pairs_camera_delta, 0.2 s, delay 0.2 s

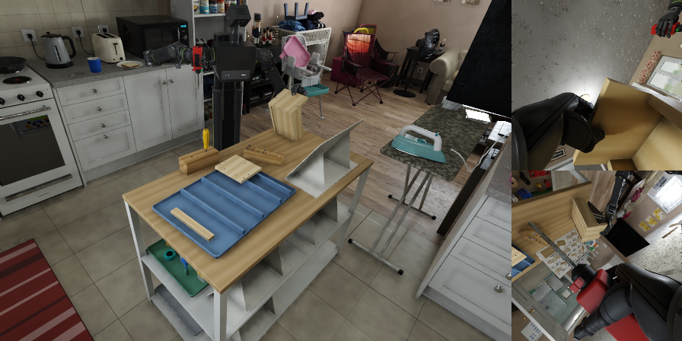R -285 -544 1495, 34 59 -73, 92 -6 38, 31, tips 13 -3 105, 21 44 100, 4 38 100, -12 40 99, -24 48 90. L 220 -427 1676, -29 68 -67, 13 73 67, 8, tips 11 -34 102, 21 -54 106, 5 -54 106, -9 -36 47, -18 -35 43. Base. Camera 1646, 7 -82 -57

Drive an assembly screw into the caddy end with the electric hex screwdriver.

R: position x=+1 y=+0 z=-1 rotation rx=+0.2 ry=+0.0 rz=+0.1 grip=-15 thumb thumb_x=-4 thumb_y=+26 thumb_z=+2 index index_x=-5 index_y=-13 index_z=-7 middle middle_x=+1 middle_y=-7 middle_z=-5 ring ring_x=+4 ring_y=-8 ring_z=-6 little little_x=+3 little_y=-6 little_z=-3 | L: position x=+33 y=+3 z=+45 rotation rx=-8.3 ry=-5.3 rz=+6.6 grip=-8 thumb thumb_x=+8 thumb_y=-35 thumb_z=-25 index index_x=-5 index_y=+27 index_z=-13 middle middle_x=-1 middle_y=+25 middle_z=-14 ring ring_x=+0 ring_y=+0 ring_z=+0 little little_x=+1 little_y=+1 little_z=+1 | base forward=+0 left=+0 turn_left=+0.0
